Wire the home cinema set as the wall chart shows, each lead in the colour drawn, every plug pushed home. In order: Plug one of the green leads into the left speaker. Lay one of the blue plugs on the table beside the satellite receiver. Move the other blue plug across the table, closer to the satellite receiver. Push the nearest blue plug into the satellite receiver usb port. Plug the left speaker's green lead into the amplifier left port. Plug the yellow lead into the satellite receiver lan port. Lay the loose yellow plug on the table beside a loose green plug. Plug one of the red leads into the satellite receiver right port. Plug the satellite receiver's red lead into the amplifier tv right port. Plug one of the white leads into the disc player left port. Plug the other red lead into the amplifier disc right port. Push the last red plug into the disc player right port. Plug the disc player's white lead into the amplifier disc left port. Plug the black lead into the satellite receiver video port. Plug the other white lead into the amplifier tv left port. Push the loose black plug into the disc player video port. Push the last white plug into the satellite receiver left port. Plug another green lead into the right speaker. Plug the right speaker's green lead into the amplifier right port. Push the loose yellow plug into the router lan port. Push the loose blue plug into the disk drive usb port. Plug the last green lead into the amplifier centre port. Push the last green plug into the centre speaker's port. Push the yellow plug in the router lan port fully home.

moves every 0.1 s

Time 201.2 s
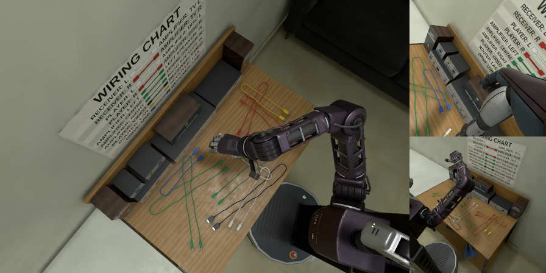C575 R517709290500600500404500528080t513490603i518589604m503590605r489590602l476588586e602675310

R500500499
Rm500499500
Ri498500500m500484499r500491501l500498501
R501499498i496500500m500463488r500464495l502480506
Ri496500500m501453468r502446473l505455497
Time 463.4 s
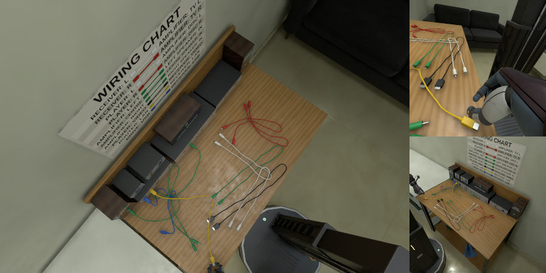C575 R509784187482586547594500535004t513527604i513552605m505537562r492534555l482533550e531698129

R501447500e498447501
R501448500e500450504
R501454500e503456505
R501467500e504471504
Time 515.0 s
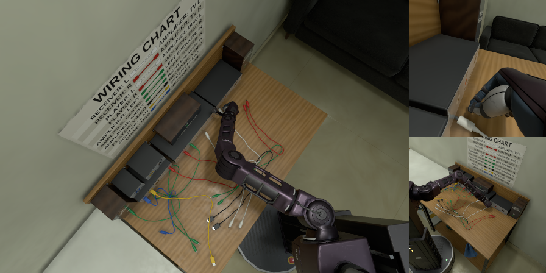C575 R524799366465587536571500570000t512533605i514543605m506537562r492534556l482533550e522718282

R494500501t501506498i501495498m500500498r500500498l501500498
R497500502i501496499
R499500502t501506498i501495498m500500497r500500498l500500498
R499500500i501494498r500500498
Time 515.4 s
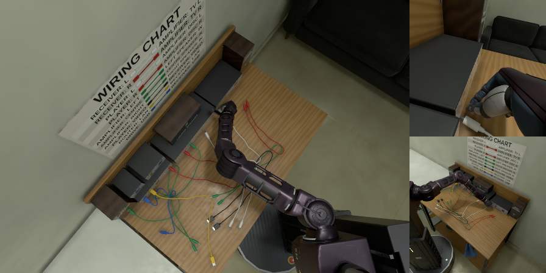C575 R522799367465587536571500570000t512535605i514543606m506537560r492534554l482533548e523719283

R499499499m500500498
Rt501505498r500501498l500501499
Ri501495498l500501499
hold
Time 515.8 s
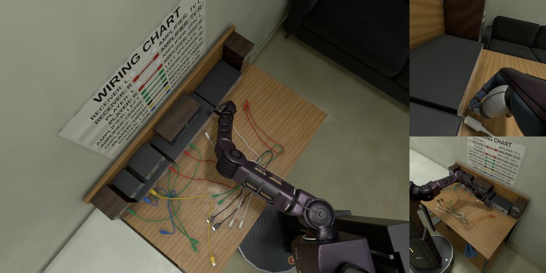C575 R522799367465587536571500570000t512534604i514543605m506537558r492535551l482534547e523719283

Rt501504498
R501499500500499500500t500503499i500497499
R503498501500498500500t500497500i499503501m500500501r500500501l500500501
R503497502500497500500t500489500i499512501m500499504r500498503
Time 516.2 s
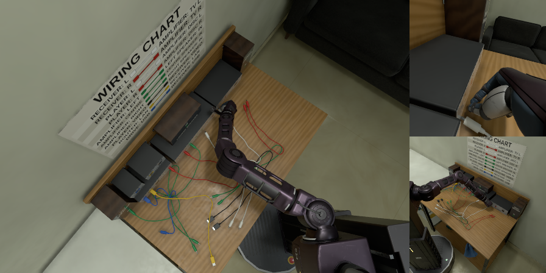C575 R522799367464587535570500572000t512533604i514545606m506537558r492535552l482534547e523718283

R502497502500496500500t500487500i499514500r500499504
R503497500500495500500r500499503l500500501
R504495498500495501500i499506499l500499503
R505491496500495501500
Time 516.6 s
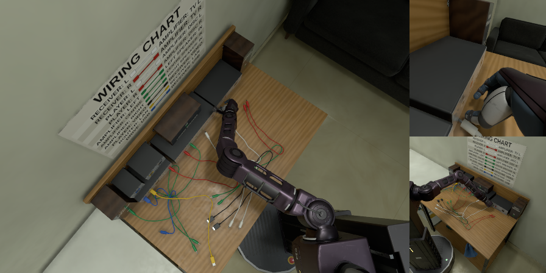C575 R524797367462587532564500576013t512521604i513557605m506536562r492533555l482533549e523718283

R507486494500496500500
R510482492500497500500
R512478490500497500500
R511480491t500501500
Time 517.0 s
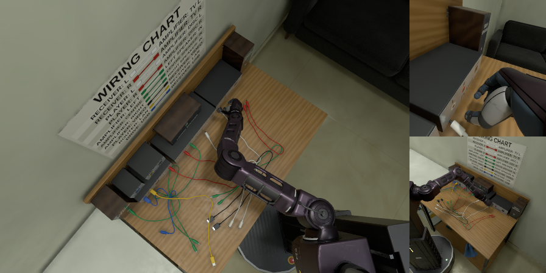C575 R528789364460587530561500580013t512521604i513558605m506536562r492533555l482533550e521711281

R506489495
hold
hold
R501499499
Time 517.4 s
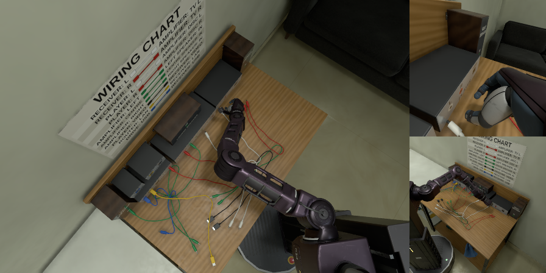C575 R528788363460587530560500580012t512522604i513558605m506536562r492533555l482533550e521709280

hold
R500501496t500502500i500499500
R497506490500501500500t501507499i501493499m500500499r500501499l501500499
R496508487500504500500t500502500i500498500m499500501r500501500l501500500
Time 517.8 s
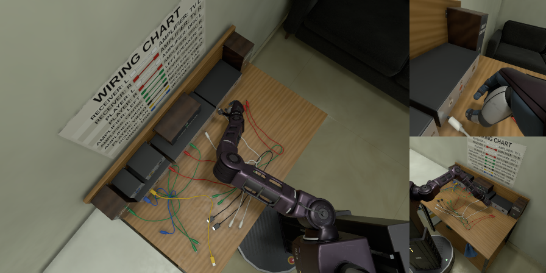C575 R528790361461587531562500579007t513525604i513554605m506536561r492534555l482533550e520710278

R496507487501510500500t501508498i501492498m500500499r500500499l500500499
R496507488500515500500t499497501i499502501m500501501r500500501l500500501
R496507488500517500500
R497505490500514500500
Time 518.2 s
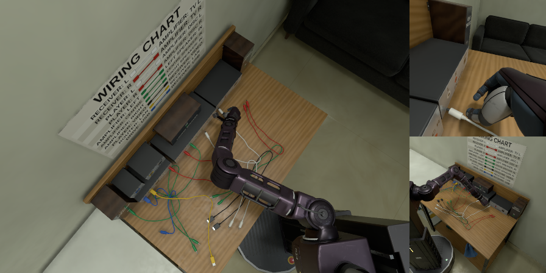C575 R526793356468586539577500564009t512524605i513555606m506537562r492534555l482533551e518712274

R499502494t500498500
Rl500500499
hold
hold
R495509507
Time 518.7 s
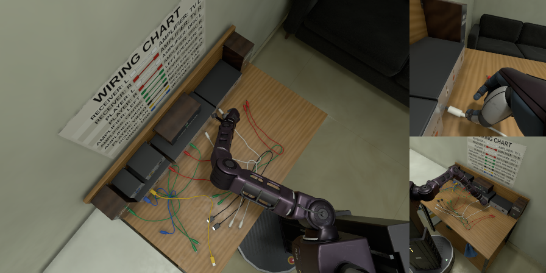C575 R526794356469587540579500561010t512523604i512556606m506537562r492534556l482533550e517712273

R490520513500499500500
R490523514
R492521510
R496517505
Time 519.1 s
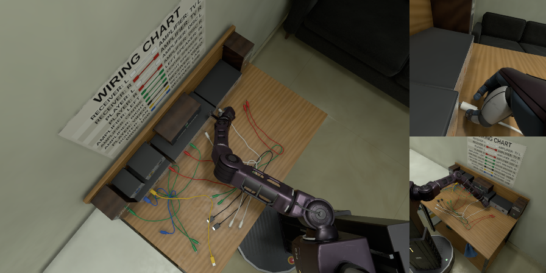C575 R521804361469587539578500562010t512523604i512556606m506537562r492534556l482533550e521720279

R499513501
R500507500
hold
hold
Rt500505500i501494500
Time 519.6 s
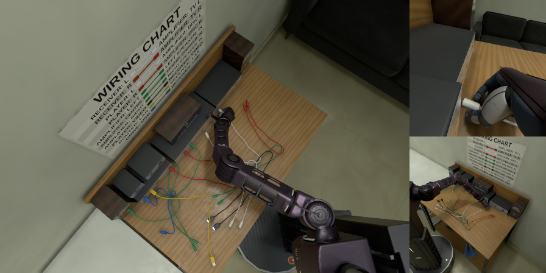C575 R521806362469587539579500562010t513523604i513555606m506537562r492534556l482533550e522724280

hold
R500501499i501493499
Rt500504500i501492499
Rt499502500i500494500
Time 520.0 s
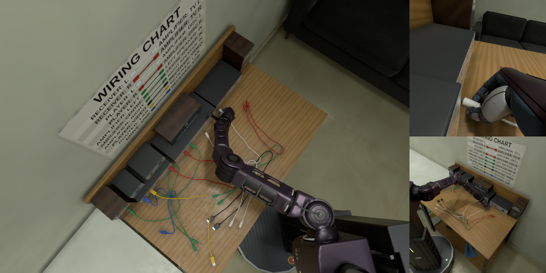C575 R522806362469587539578500562004t513527604i513550606m506537562r492534556l482533550e522724280

R500501499t500505499i501493498m500500499r500500499
Rt501512496i502488495m500500497r500500497l500500498
Rt501517493i503484492
Rm500500497l501500498
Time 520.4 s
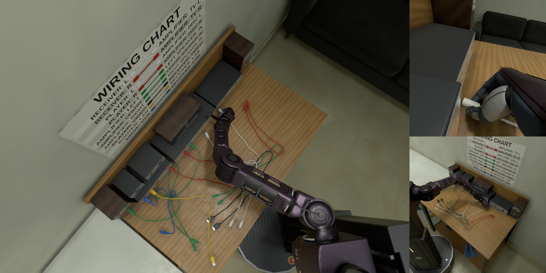C575 R521806362469587539578500562002t514528604i514548605m506537560r492534553l482533548e522724280

R500497500t500517494i502483493m500500497r500500498l501501498
R501493500r499500498
R501489499t501514496i502486495m500500497r499500498l500500498
R500487498t502510497i502490497r500500498l500500498
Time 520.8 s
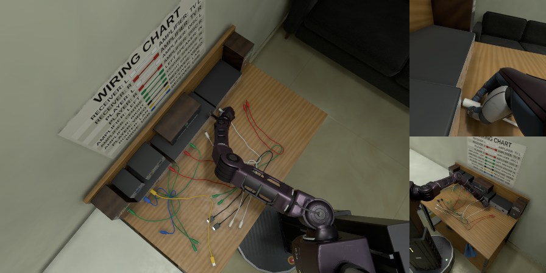C575 R521804362469587539578500562002t512528604i513548605m506537557r492534551l482534546e521722279

R500486498t502508498i501492498m500500498r500500498
R501486499m500500498r500501498l500501498
R501491500
hold
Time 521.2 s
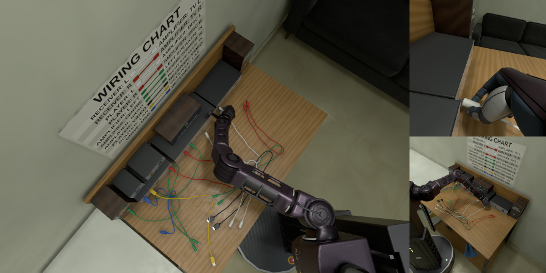C575 R521799362469587539578500562003t513528605i513549606m506537554r492535549l482534544e520717279

hold
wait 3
R500499499
hold
hold
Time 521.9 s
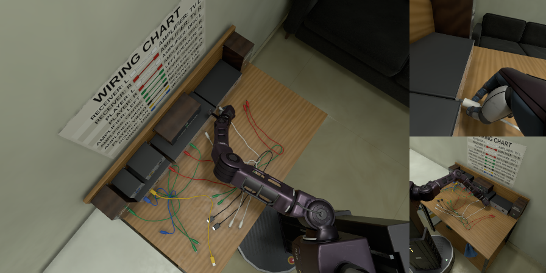C575 R521799362469587539578500562003t513528605i513549606m506537554r492535549l482534544e520717279

R503493499500498500500
R507487498500496500500
R515487497500492500500
R521490497500488500500
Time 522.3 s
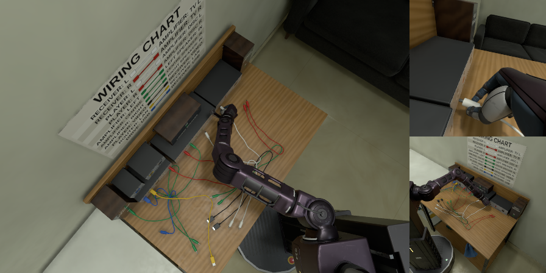C575 R524795361467587537574500567003t513527605i513549606m506537554r492535549l482534544e520714278

R520501499500488500500
R514511503500490500500t501510497r500501499
R502511508500493500500t501509497
R492506509
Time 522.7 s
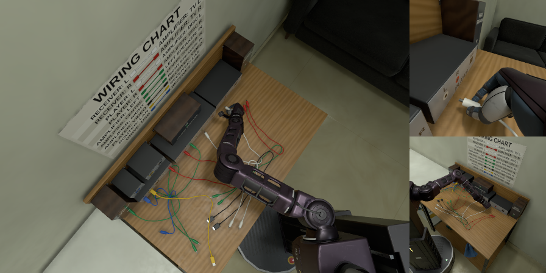C575 R529798363461587531563500578003t513528604i513549606m506537554r492535548l482534544e521718279

R492502505
R497500501
hold
hold
hold
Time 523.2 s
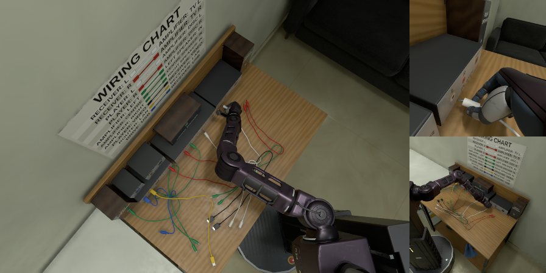C575 R527798364461587531563500578003t513528604i513549606m506537554r492536548l482534544e522719281

R498500502i502491497
R496501505t501510497i502490496
R496500505m500500499
R497500503
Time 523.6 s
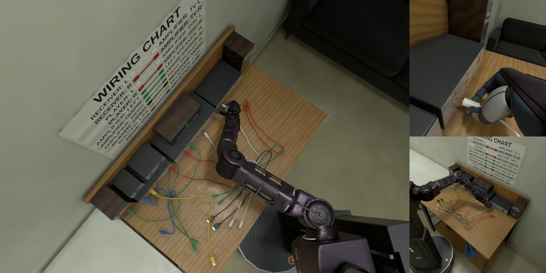C575 R526799366462587531563500578002t513528604i514549606m506537554r492536548l482534544e523719282

R496499501500501500500
R497499500500503500500
R496499500500504500500
R496499501500504500500t503512497i502489496r500501499l500501499
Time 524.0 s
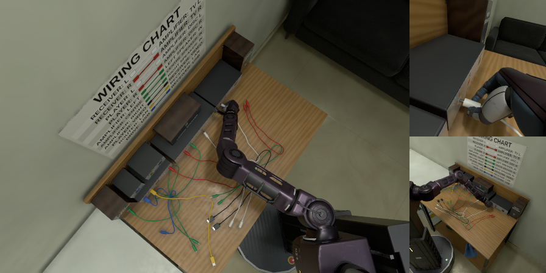C575 R524799367463587532566500575002t512528604i514549606m506537553r492536548l482534544e523718283

R497499501t504514496i502487495
Rt504515495i502485494
Rt505517494i503483493
R498500500t505519493i503481492
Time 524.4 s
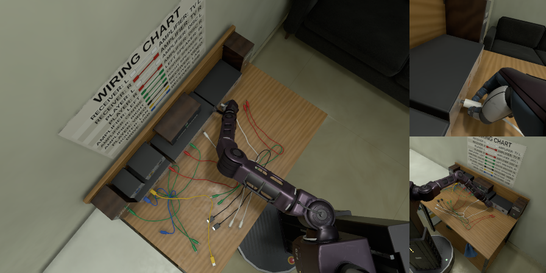C575 R524799367464587533567500574001t511529604i516549606m506537553r492536547l482535543e523718284

Ri501480491
R496500499t506518493i497478490
R495500499i499478489
R494500499t509519492i502478490
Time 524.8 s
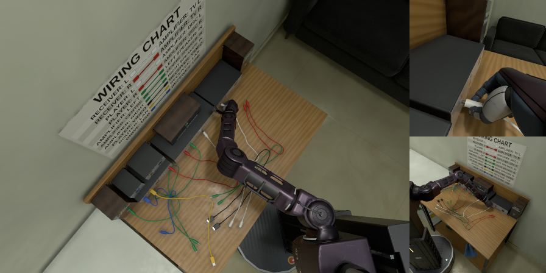C575 R524799367464587533567500574001t510529604i514549606m506537553r492536547l482535543e523718284

R495500499t510520492i504479491
hold
hold
hold
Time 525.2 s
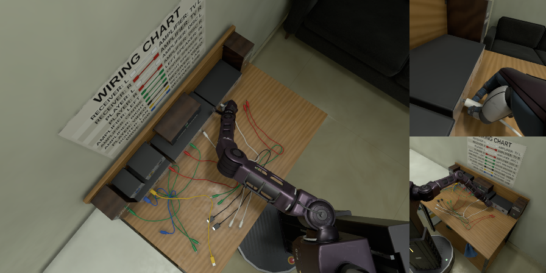C575 R523799367464587533567500574001t512529604i513549606m506537553r492536547l482535543e523718284

R495500502
R494500503t508526488i505475487
Rt509527487i506474486
Ri506473486
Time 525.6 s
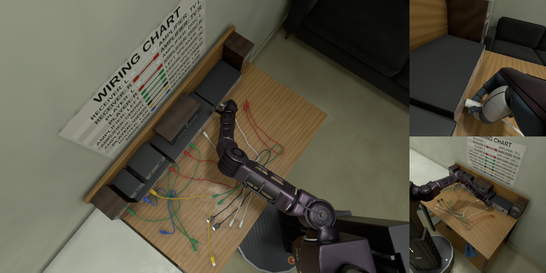C575 R523799367464587533568500574001t511529604i513548606m506537553r492536547l482535543e524718284

Rt510527487
hold
hold
R493501502t511530485i507471484
R491501503t511530484i507470483
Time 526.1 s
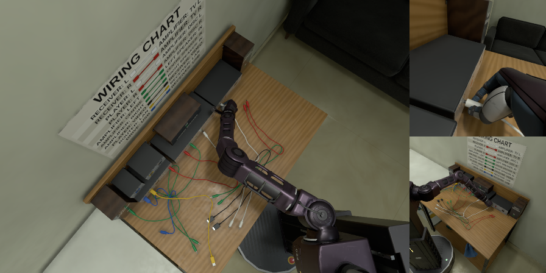C575 R523799367464587533568500574001t511530604i513548606m506537553r492536547l482535543e524718284

hold
hold
hold
hold
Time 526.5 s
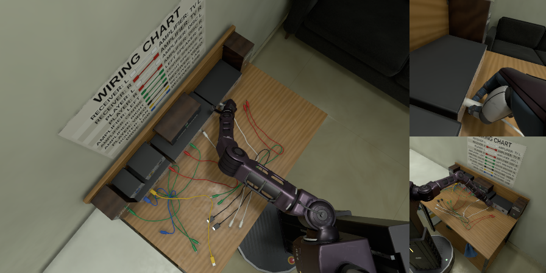C575 R522799368464587533567500574000t511530604i513549606m506537553r492536547l482535543e524718285

R497500500500498500500t506516494i503483493
R500499500t500499500i500499500
R500499500501497501500t500498500i500502500
R501499499501497501500t500497500i499504500
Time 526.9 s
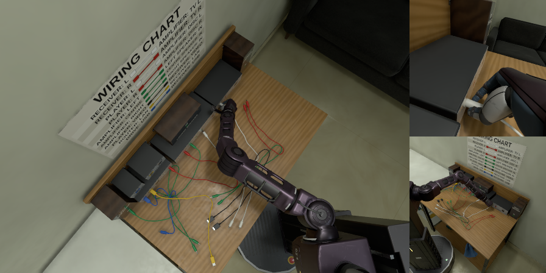C575 R522799368463587532565500576004t511528604i513550606m506537553r492536547l482535543e524718284

R503497498500497500500t501493500i499508499m500500502r500500501l500500501
R505493497500497500500t502492500m500499504r500500503l501497503
R508488494t501496500i500504499r500499503l500499503
R510483492500498501500i500501500m500500506r500498506l500498505
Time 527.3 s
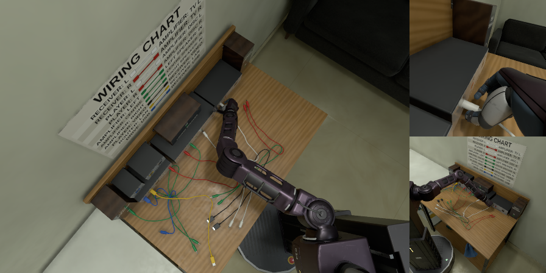C575 R524796367461587531562500578014t512521604i512557605m506536556r492536549l482533545e523716283

R512479490500498500500
R513478489500498500500m499500504r500500503l501499503
R509485493i500499500r500500502
Rm500500502l500500501
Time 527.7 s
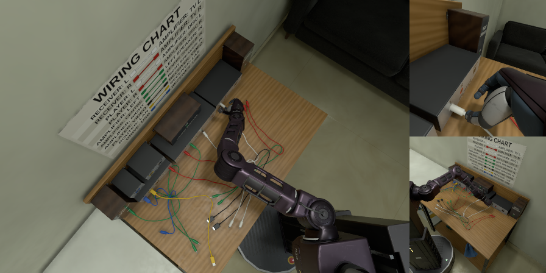C575 R528788363460587530560500580013t512521604i512558605m505536561r492535554l482533549e521709280

hold
R501500499r500499501l500500501
hold
R502499499
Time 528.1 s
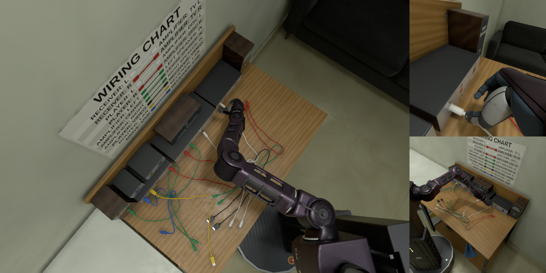C575 R528788363460587530560500580013t512521604i513557605m506536563r492534556l482532550e521709280

R508498498501501500500t501507499i501492498m500500499r500500499l500500499
R516497496501502500500t500502500i500498500m499500500r499500500l500501500
R521496494500507500500t501510498i501490497m500500499r500500499l500500499
R523496493500514500500t500498501i500502501m500500501r500500501l500500501
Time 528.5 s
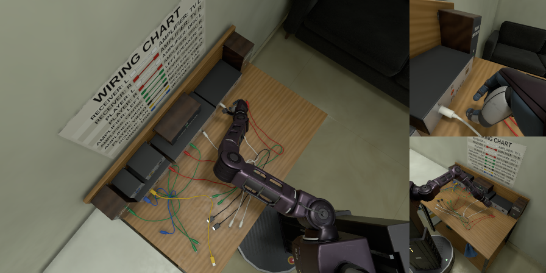C575 R534787362462587532564500577006t513526604i513552604m505536562r491534555l482533550e520709279

R521497494500517500500i500503501
R518499494500517500500
R517500495500517500500
R517501495500517500500
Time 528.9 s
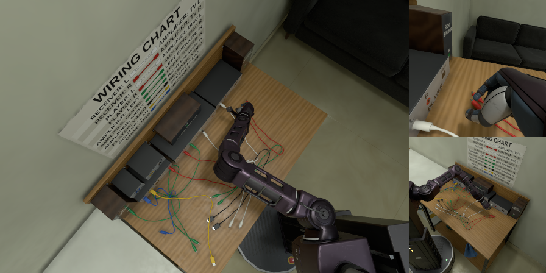C575 R543787360471586541581500558010t513523605i513555605m505536563r492534556l482533550e520707279

R516502495500517500500
R516503495500517500500
R516505496500517500500m500500499
R516507497500516500500
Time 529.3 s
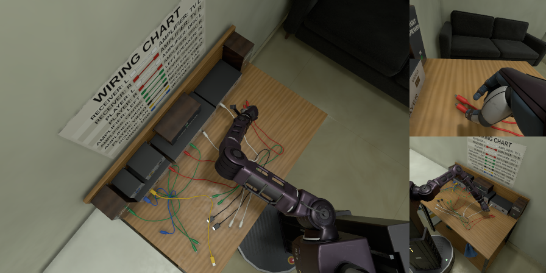C575 R550788359482586547593500535010t513523605i513555605m505536563r492534556l482533550e522706281

R512511502500515500500
R507513505499513500500
R503508503500508500500
R501502500
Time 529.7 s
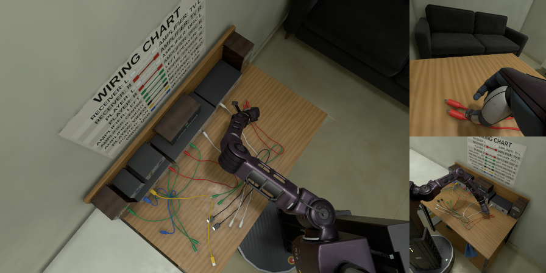C575 R554793360491587549598500518010t512523605i513555605m505536562r492534556l482533550e525709286

hold
R500499499
R499502500t500495500i499506500
R496511502500499500500t500493500i499507500
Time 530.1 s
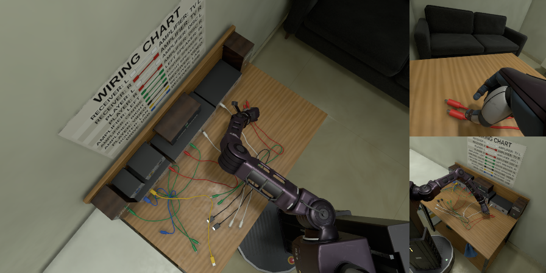C575 R553793360491586550598500518012t512522605i513556605m505536562r492534556l482533550e524710286

R492520504500497500500t500494500
R492523504500497500500i500503500
R494521503500498500500
R497517501
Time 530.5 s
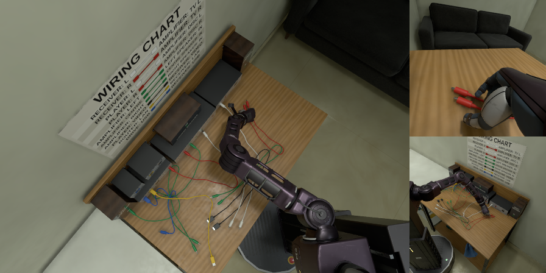C575 R550803362490586549598500521020t512516605i512562605m506536562r492534556l482533550e526719287

R499512499
R500507499
R501502499
R504501501
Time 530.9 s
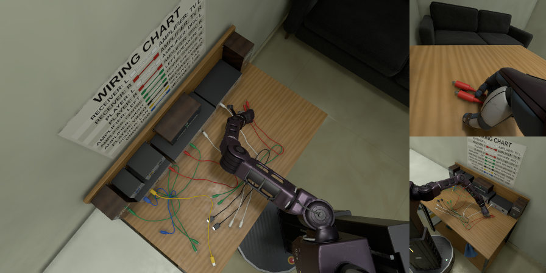C575 R550806362489586549598500521020t514516605i513562605m505536562r492534556l482533550e526722287

R508501503
R511501503
R510501504t498503499
R505501507
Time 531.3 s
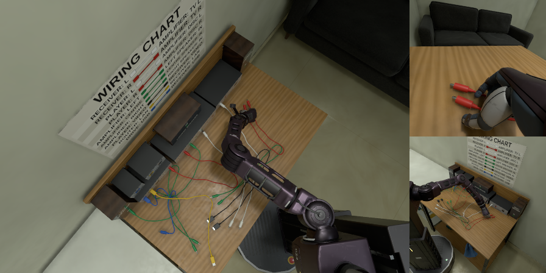C575 R553806364489586549598500521021t514514605i513560605m506536562r492534556l482533550e528722289

R499501509i499503500
R495501506t498503500
R494501502
hold
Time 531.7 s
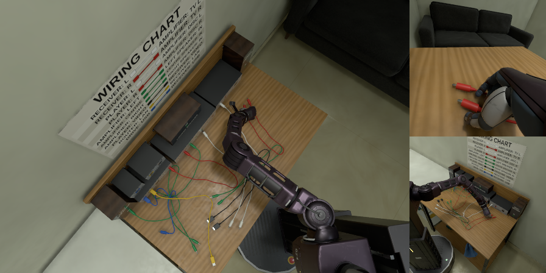C575 R552806366489586549598500521018t512519604i512563605m506536562r492534556l482533550e529723290

Rt499498501
Rt500497501
Rt500496501
Rt500502501i500495501
Ri500495500
Rt500504500i500494500
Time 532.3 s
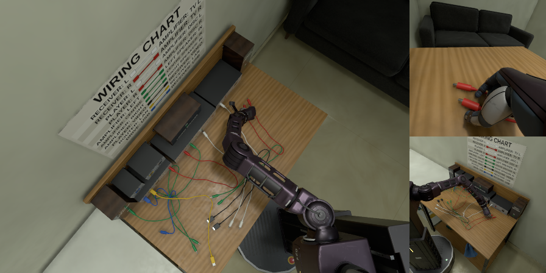C575 R552806366489586549598500521015t512521605i512560606m506536562r492534556l482533550e529723290

Rt500505500i500492500
Rt500505500
Ri501493500
Rt500505500i501492500
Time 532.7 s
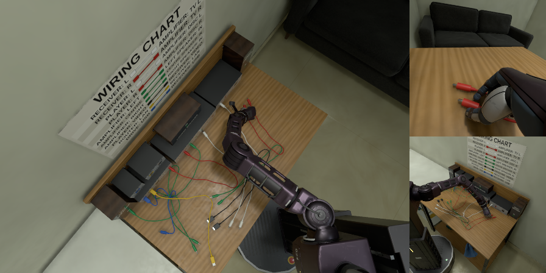C575 R552806366490586549598500521007t513526605i513555606m506536562r492534556l482533550e529723290

Rt500505499i501491499
Rt500506499i501491499
Rt499504500i501491499
Rt500505498i501491497r500500499l501500499
